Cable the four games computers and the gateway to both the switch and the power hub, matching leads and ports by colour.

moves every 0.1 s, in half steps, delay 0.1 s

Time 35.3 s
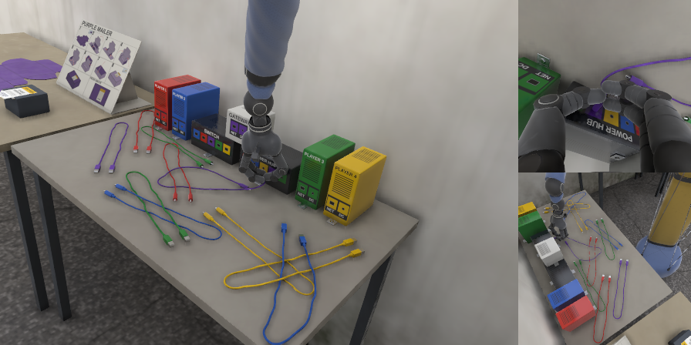C530 R521655518517597520405511528000t500491659i515504660m485509661e506496421

R517494520t500513490m500484491
hold
Rt500514490i500487492m500482491
hold
hold
R507496511t500512491i500489493m500484492
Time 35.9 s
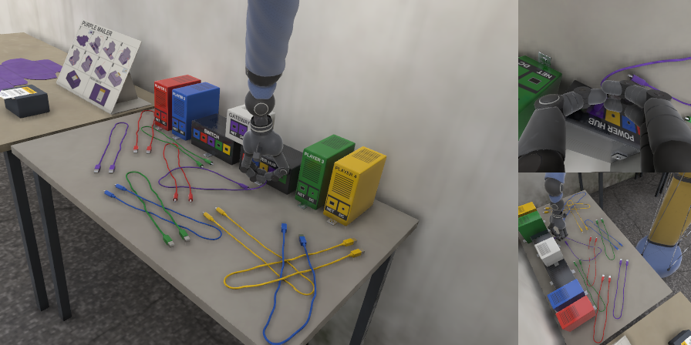C530 R521655518517597520405511528000t500492658i515504660m485510661e506496422

R499496502t500501496i500500496m500495495
R499496497t500489501i500513499m500507498
R499496497t500486501i500517501m500512499
R497494497t500484502i500518502m500513501
R494494494t500492501
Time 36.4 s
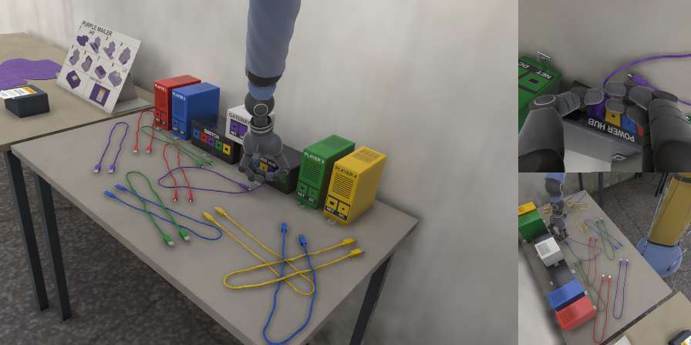C530 R521656519517596520405511528008t500484658i515513659m485514659e506496421

R492492491t500498500i500504500m500503500
R494494492i500499500
Rm500499500
hold
hold
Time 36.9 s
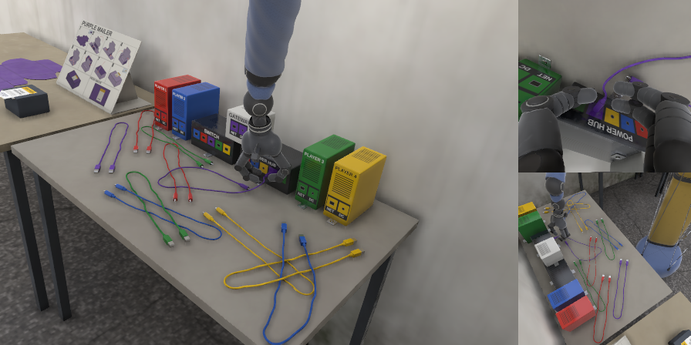C530 R521655517517596520405511529023t500477659i515522660m485522660e506496420

hold
hold
R495490496
R494484494
R488474486497500501500
